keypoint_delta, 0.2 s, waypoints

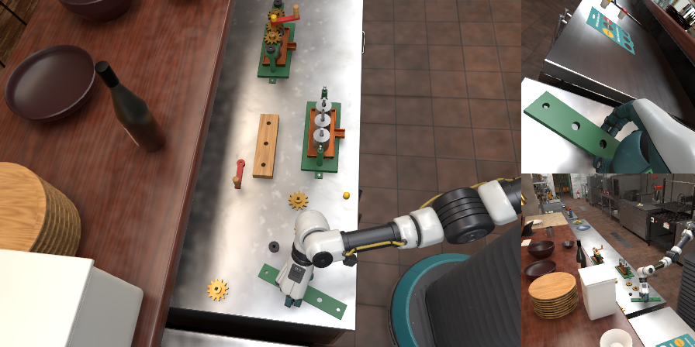R -10 1063 183, 0 100 0, -47 0 -88, 34, tips 15 21 124, 24 70 126, 6 70 126, -9 41 57, -21 41 52. Base. Camera 1078, -10 89 44, 99 11 0

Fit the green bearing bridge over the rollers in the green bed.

R501433504492500486505499511t502527492i498485496m500485495r499502499l500500500 B500500500
